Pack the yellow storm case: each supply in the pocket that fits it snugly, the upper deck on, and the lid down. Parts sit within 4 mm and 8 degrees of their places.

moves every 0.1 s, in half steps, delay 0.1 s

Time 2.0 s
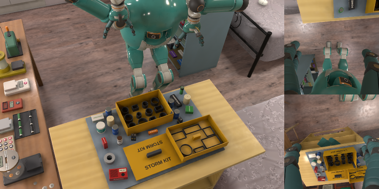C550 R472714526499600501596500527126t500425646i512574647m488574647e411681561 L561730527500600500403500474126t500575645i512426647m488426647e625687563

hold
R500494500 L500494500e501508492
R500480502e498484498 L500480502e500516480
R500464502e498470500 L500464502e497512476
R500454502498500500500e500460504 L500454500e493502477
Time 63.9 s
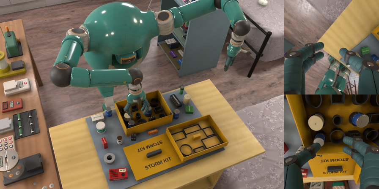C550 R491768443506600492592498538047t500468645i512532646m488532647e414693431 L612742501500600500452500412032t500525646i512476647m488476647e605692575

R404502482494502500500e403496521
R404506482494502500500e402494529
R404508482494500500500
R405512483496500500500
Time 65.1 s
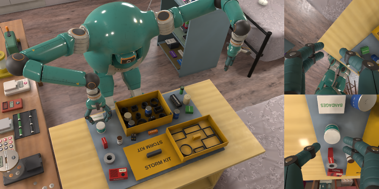C550 R451774435507598482593500537047t500467645i512532646m488532647e375695446 L612742501500600500452500412032t500525646i512476647m488476647e605692575

R503530497498500499500
R502536496
R501534498
R500528500
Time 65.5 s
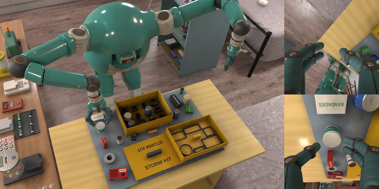C550 R451779435507598481593501537047t500467645i512532646m488532647e377698445 L612742501500600500452500412032t500525646i512476647m488476647e605692575

R500522500
R500512500
R500504500
hold
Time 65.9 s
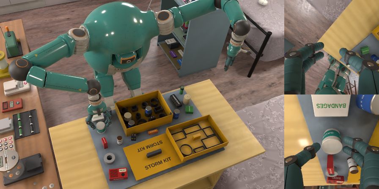C550 R451784435507598481593501537047t500467645i512532646m488532647e378700443 L612742501500600500452500412032t500525646i512476647m488476647e605692575

hold
Rt500505500i500495500m500495500
hold
Rt500505500m500495500
Rt500505500i500495500m500495500
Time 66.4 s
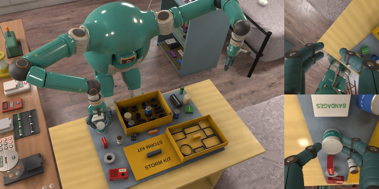C550 R451784435507598481593500537038t500472646i512527647m488527647e378700443 L612742501500600500452500412032t500525646i512476647m488476647e605692575

Rt500501500i500499500m500499500
Rt500504499i500498499m500497499
Rt500507498i500495499m500494498
Rt500509497i500494498m500493498
Rt500508498i500494499
R500498500t500509498i500493499m500493499
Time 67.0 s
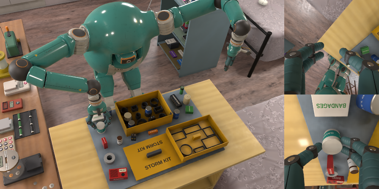C550 R451784435507598481593500537036t500473645i512527646m488526646e378700443 L612742501500600500452500412032t500525646i512476647m488476647e605692575

R500488500500496500500t500508498
R500470500500488500500e491478511
R506450500502484501500m500493498
R516428502502484501500
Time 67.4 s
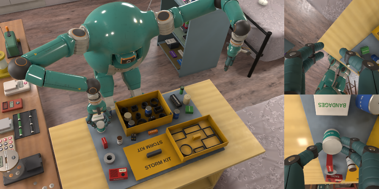C550 R451780435508598482591500542035t500474645i512526646m488526647e376696445 L612742501500600500452500412032t500525646i512476647m488476647e605692575

R534424506500484500500
R557434508500482500500
R573450511500482500500
R582464512500482500500
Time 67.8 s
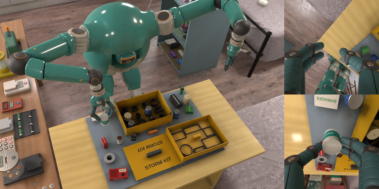C550 R461764436510598483584500554035t500474645i512526646m488525646e384691442 L612742501500600500452500412032t500525646i512476647m488476647e605692575

R588478512500484500500e586484464
R590492513500484500500e594490467
R590502513500482500500e589496472
R590512513500482500500e590502476
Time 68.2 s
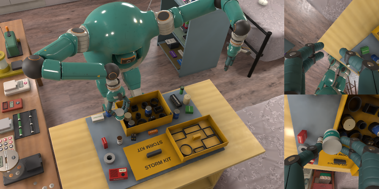C550 R480761439512598485577501564035t500474645i512526646m488525646e404689435 L612742501500600500452500412032t500525646i512476647m488476647e605692575

R588524512501484498500
R581538514499484497500
R563544511499482497500
R537544504498482499500
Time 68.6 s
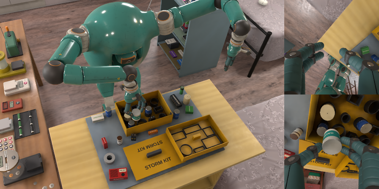C550 R499767442514598486568500574035t500474645i512526646m488525646e421694431 L612742501500600500452500412032t500525646i512476647m488476647e605692575

R516534502498488499500 L500500500
R504516502501494498500
R500502500
hold
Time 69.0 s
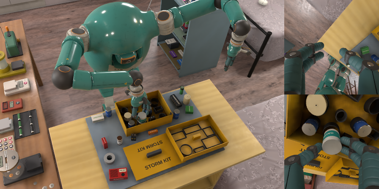C550 R502773443515598487562500579035t500474645i512526646m488525646e424697430 L612742501500600500452500412032t500525646i512476647m488476647e605692575

hold
R501510498499500502500
R502518496498500504500
R501520498
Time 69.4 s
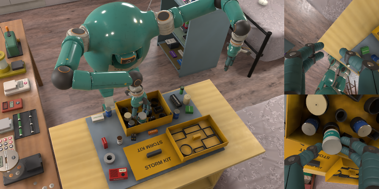C550 R502773442515598487562500579035t500474645i512526646m488525646e424697430 L612742501500600500452500412032t500525646i512476647m488476647e605692575

R500518500
R500520500
R500524500e511508500
R500524500
